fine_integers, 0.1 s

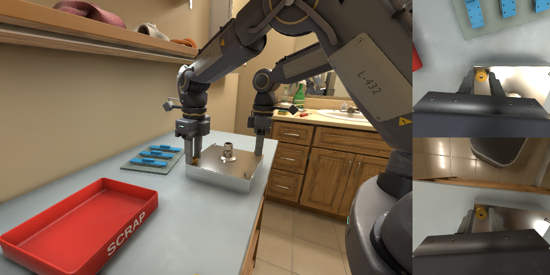R 455 26 63, 0 0 -100, -49 87 0, 34. L 564 225 64, 0 0 -100, 20 -98 0, 33. Base. Camera 185 593 301, 63 -71 -31, -74 -68 3
45496,2630,6317,7959,-30358,-24,3357,56428,22507,6388,31244,3149,57,3346,0,0,0

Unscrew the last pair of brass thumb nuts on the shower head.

45488,2592,6033,7969,-30371,-30,3357,56422,22505,6078,31247,3156,79,3346,0,4,0
